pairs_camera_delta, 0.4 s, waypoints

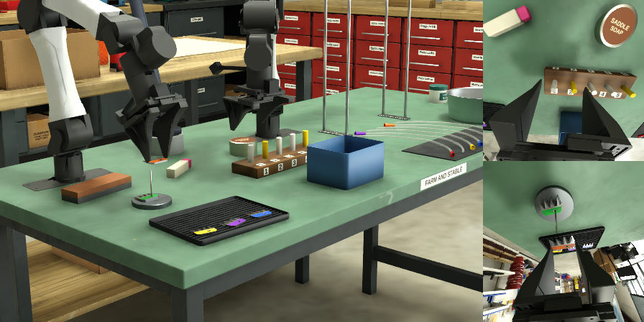R -167 -13 1572, 36 92 -14, 73 -19 66, 41. L 10 -87 1819, -1 96 29, 77 -18 62, 75. Camera 490, -1 -97 -26

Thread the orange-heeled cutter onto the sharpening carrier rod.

R: position x=-19 y=+9 z=+7 rotation rx=-0.1 ry=+0.2 rz=+0.2 grip=-5 | L: position x=+0 y=+0 z=+0
